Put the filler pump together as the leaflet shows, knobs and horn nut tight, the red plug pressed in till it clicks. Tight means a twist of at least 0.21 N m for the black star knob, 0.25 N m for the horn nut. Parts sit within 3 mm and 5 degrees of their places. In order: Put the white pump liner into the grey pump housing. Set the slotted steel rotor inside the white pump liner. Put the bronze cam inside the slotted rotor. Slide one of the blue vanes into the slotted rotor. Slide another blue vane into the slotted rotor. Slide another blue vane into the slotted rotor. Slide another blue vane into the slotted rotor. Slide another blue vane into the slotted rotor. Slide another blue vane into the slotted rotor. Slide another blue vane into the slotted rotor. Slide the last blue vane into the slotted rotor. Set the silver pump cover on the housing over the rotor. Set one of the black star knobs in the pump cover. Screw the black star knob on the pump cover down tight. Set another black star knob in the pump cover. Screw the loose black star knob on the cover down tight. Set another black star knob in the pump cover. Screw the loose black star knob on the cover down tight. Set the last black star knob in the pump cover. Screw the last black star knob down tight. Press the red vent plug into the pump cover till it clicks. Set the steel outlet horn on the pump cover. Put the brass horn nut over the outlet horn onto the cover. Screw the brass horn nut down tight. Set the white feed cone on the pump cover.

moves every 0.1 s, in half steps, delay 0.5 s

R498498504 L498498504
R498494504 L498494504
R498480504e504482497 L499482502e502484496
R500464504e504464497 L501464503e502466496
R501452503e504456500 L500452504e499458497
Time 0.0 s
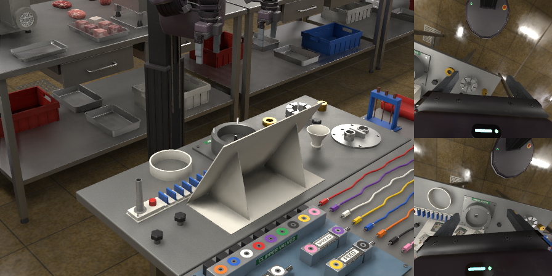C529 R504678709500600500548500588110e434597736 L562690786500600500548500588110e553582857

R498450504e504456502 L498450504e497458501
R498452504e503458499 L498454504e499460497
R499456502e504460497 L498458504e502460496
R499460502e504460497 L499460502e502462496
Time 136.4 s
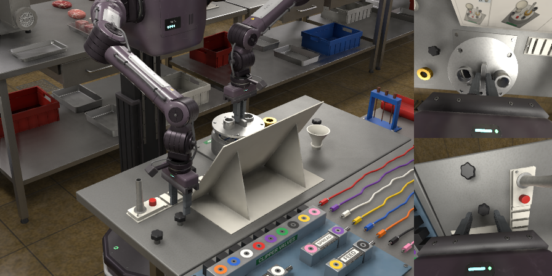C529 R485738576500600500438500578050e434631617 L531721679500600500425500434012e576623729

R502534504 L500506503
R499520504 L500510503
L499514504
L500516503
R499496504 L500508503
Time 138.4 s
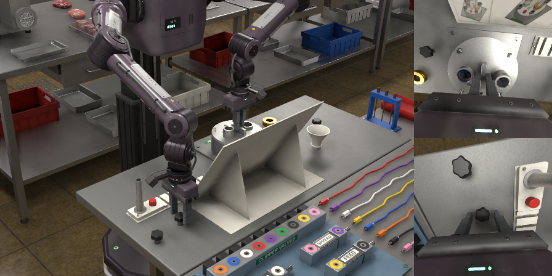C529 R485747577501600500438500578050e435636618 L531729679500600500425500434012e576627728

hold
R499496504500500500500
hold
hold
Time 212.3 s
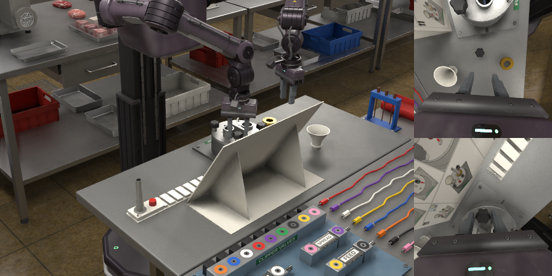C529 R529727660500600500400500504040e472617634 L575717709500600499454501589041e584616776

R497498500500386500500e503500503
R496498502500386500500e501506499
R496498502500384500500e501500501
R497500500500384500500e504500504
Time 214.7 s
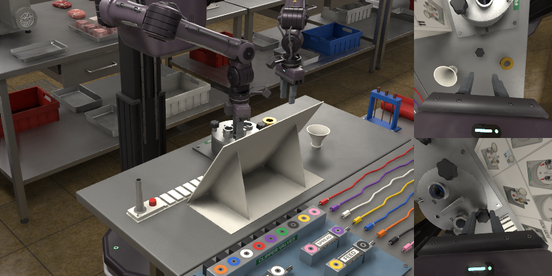C529 R529727660500600500510500400031e471621631 L575717709500600499454501589041e584615776

R497498497499614499500e501500501
R497498497499616499500e501502499
R497498497499616499500e503498500
R497498497499614499500e501502501
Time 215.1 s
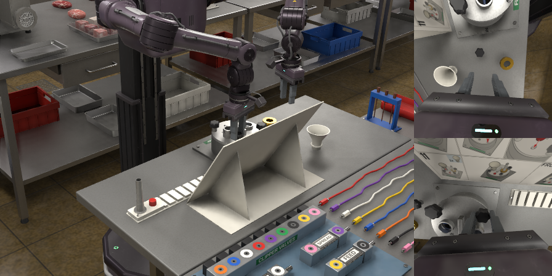C529 R529727660500600500429500430031e469628629 L575717709500600499454501589041e584616776

R497498497499616499500e501500501
R496498499499616499500e501500501
R496498499499614499500e503496500
R496498499499614499500e503494503
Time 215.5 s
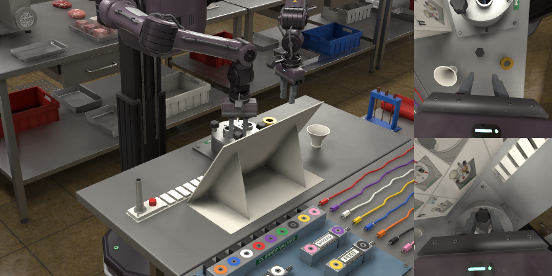C529 R529727660500600500402500521031e468629629 L575717709500600499454501589041e585615776

R496498499499616499500e503496503 Le499496492
R496498499499616499500
R496498499499606499500e497522497
R496498499500566500500
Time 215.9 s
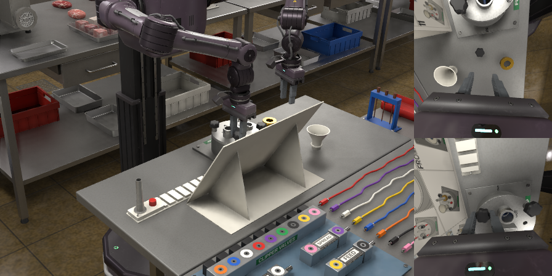C529 R529727660500600500446500584031e468630629 L575717709500600499454501589041e584616776

hold
hold
hold
R496498499499500499510
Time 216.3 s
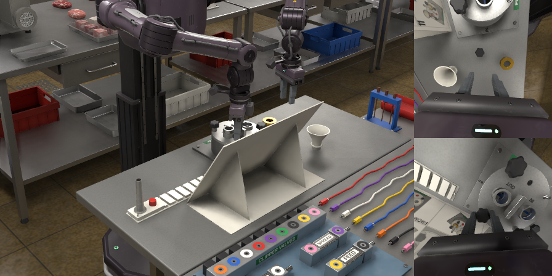C529 R529727660500600500530500595031e468631629 L575717709500600499454501589041e584615775

R496498499499492499509
R496498499499450501500
R496498499499406501500e513476509
R496498499500388500500
R497500503500384500500e512466508
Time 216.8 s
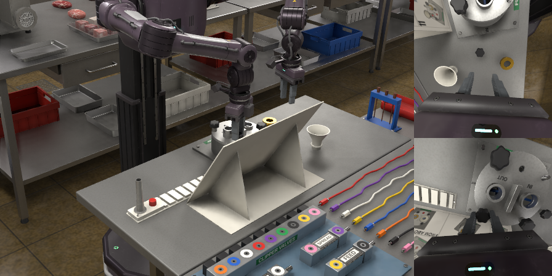C529 R529727660500600500548500588031e467633629 L575717709500600499454501589041e584616776

R497500503499384499500 Le501502493
R497498500499384499500
R496498502499384501500e514466515
R497498500500384500500
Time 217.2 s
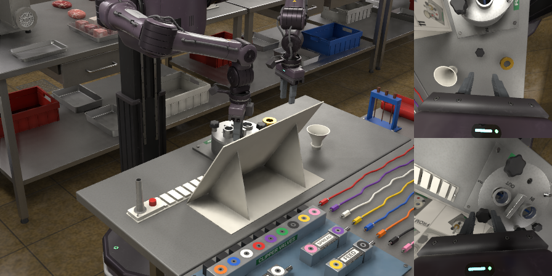C529 R529727660500600500513500599041e468630629 L575717709500600499454501589041e584615776

R497498500500386500500
R497498500500386500500e515468519
R497498500500386500500
R497498500500384500500
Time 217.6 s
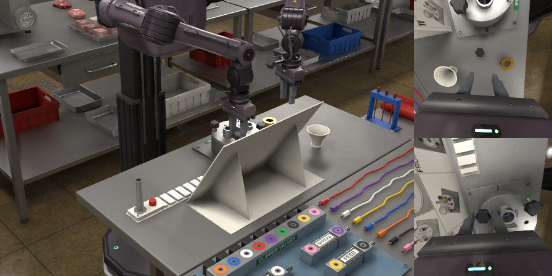C529 R529727660500600500423500564040e471621632 L575717709500600499454501589041e584615776

R497498500500384500500e509482514
R496498502500386500500e503494505
R497500500500386500500e503500503
R497500500500386500500e503500503
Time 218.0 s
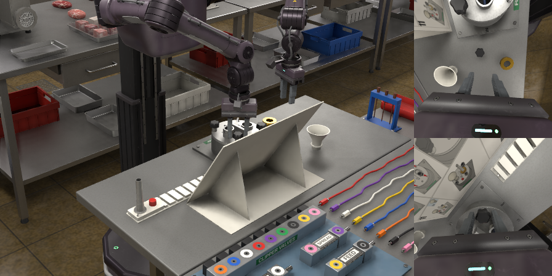C529 R529727660500600500402500481040e473613635 L575717709500600499454501589041e584615776

R497498500500384500500e500500500
R496498502500384500500e501500501
R497498500500384500500e503500503
R497500500500384500500e503504500
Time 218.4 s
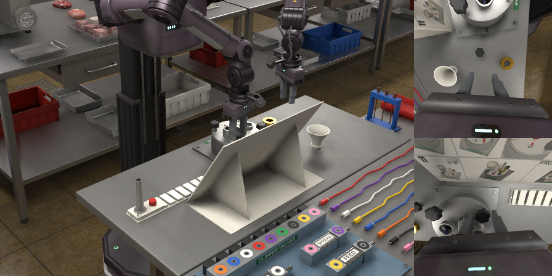C529 R529727660500600500452500412040e475610637 L575717709500600499454501589041e584615776

R497500500500386500500e503504500
R497498500500386500500e503500503
R497498500500384500500e501502501
R497498500500392500461
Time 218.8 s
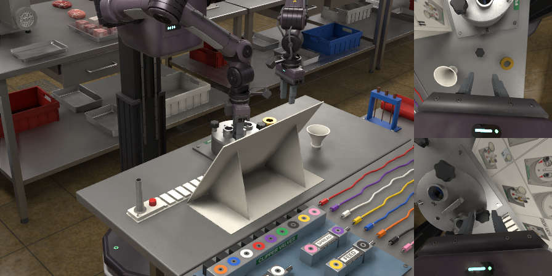C529 R529727660500600500528500404040e475610638 L575717709500600499454501589041e584615776

R497500500500434500500
R497498500500486500500
R496498502500546500500
R497498500500594500500
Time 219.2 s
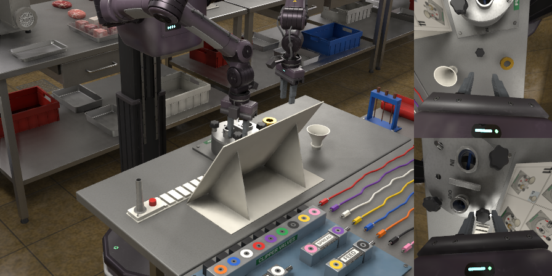C529 R529727660500600500592500461040e475610638 L575717709500600499454501589041e584615776

R497498500501612499500
R497498500500616497500
R497498500500616500500
R497498500500614500500
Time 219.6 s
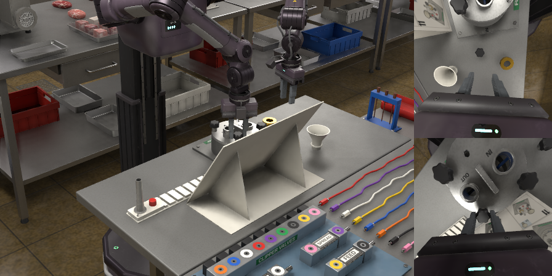C529 R529727660500600500600500510031e475608639 L575717709500600499454501589041e584615776

R497498500499614499500
R497498500500616497500
R497498500500616497500e491528489
R499498499500614500500 Le501502493
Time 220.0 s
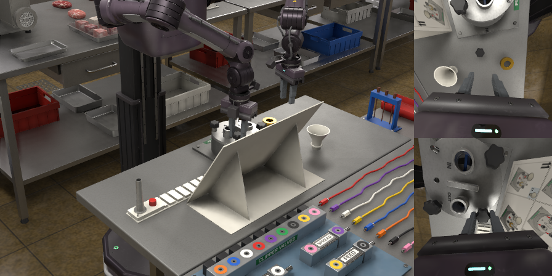C529 R529727660500600500577500436031e473616634 L575717709500600499454501589041e584615776

R499498499500614500500
R499498499499616499500e497520497
R497498497499616499500e500506497
R497498497499616499500e501500499
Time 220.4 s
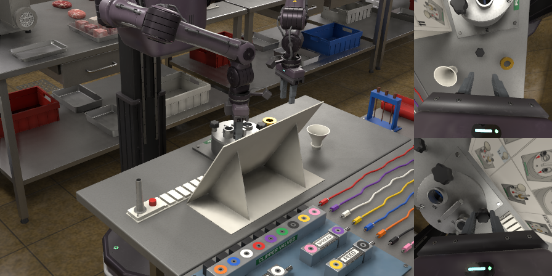C529 R529728660500600500499500400031e470624631 L575717709500600499454501589041e584615776

R497498497500616500500e503500500
R497498497499614499500e503494503
R497498497499614499500e503502500
R497498497500614500500e501500501
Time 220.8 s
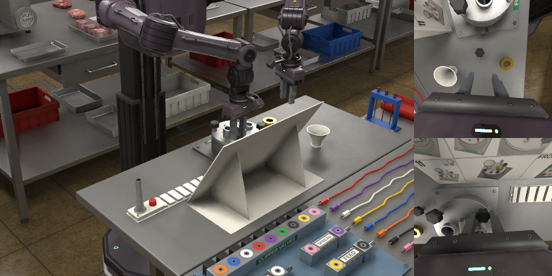C529 R529728660500600500422500438031e468630629 L575717709500600499454501589041e585616776

R496498499499616499500e503500500
R496498499499616499500e501496501
R496498499500616500500e504494501
R496498499500614500500e503500500
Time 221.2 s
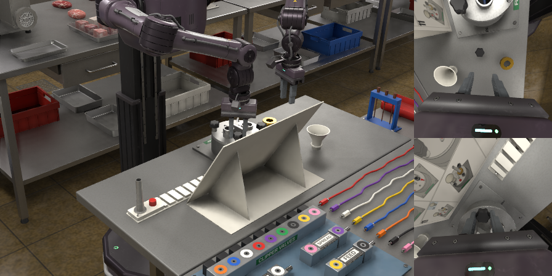C529 R529728660500600500402500522031e468630629 L575717709500600499454501589041e585615775

R496498499500614500500
R496498499500608500500e499520499
R496498499500566500500
R496498499500522500500
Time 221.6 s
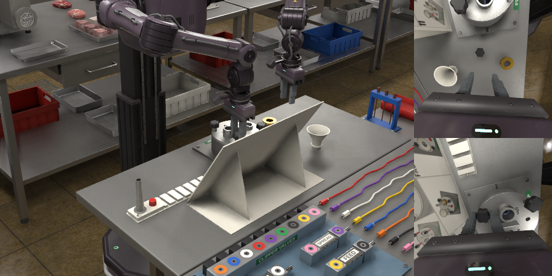C529 R529728660500600500455500590031e468630629 L575717709500600499454501589041e585616776

hold
hold
R496498499500500500510
R496498499500492500509
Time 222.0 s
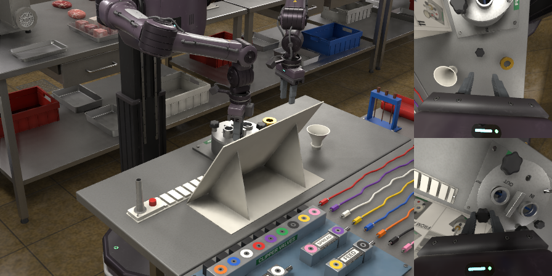C529 R529728660500600500539500592031e468632629 L575717709500600499454501589041e585615775

R496498499500450500500
R496498499499404499500
R496498502500386500500e510468506
R496500502500384500500
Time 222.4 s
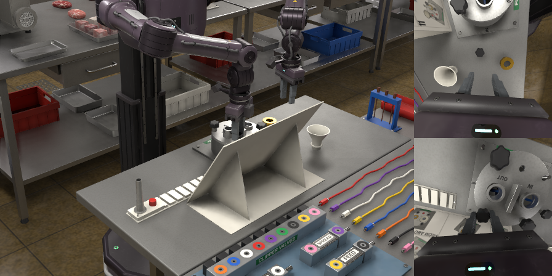C529 R529728660500600500548500588031e468633629 L575717709500600499454501589041e585615776

R497498503500384500500
R497498503500384500500e513468512
R497500500500384500500
R497498500500386500500
